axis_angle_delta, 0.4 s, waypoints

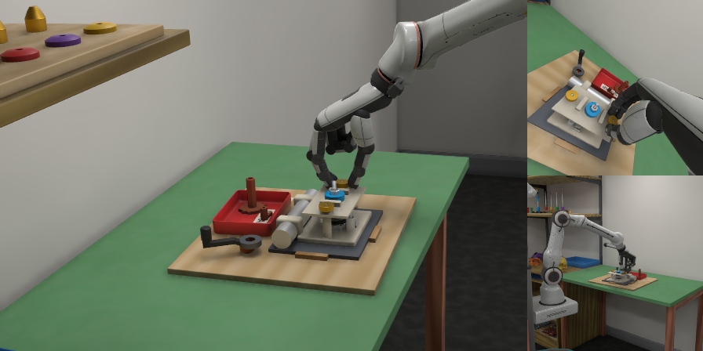R 626 -73 103, 0 1 -100, 97 22 0, 22, tips 22 49 177, 34 91 179, 9 94 178, -14 57 92, -30 55 83. Base. Camera -66 1254 659, 52 -78 -34, -84 -53 -6

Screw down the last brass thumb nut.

position: 0.1 0.0 -0.1; rotation: -0.40 -0.39 0.83 0.1; gripper: 1.1; thumb: 0.0 0.9 -0.3; index: -0.2 -0.7 -0.2; middle: -0.1 -0.5 -0.2; ring: 0.0 0.0 0.0; little: 0.0 0.0 0.1
base: 0.0 0.0 0.0
